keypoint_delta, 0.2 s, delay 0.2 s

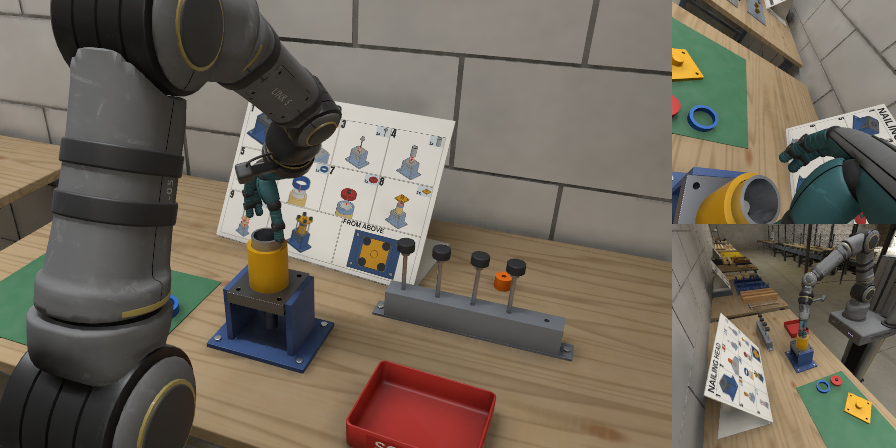R -96 404 763, 0 100 0, -49 0 87, 72, tips 12 -3 104, 20 82 105, 6 81 105. Base. Camera 605, 0 47 88, 100 0 0

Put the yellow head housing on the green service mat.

R499515500496499508506499490t500505500i500494500m500495500 B500500500
